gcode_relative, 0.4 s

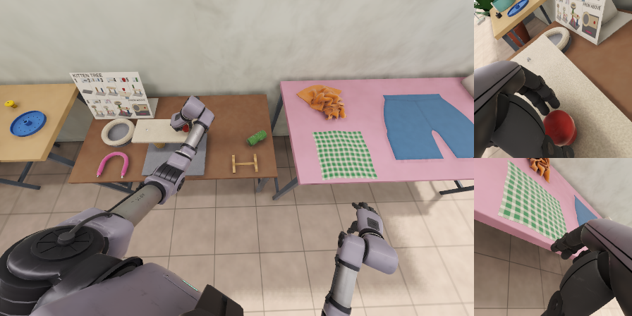R 470 -390 918, 16 -19 -97, 99 4 15, 96, tips 15 -12 123, 26 105 124, 5 106 125, -16 106 122, -40 102 103. L 519 514 909, 7 3 -100, 40 -92 0, 50, tips 15 -15 124, 23 -79 125, 5 -79 125, -11 -40 66, -27 -37 59. Base. Head 28 67. Camera 212 28 1629, 35 19 -92, 47 -88 0

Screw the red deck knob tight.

T2 G91 G1 X0.0 Y0.1 Z-0.4 A0.3 B-0.1 C0.1 S41.7
T2 M100 (thumb) -0.1 -4.9 0.0
T2 M100 (index) 0.5 5.2 0.0
T2 M100 (middle) 0.0 5.3 0.0
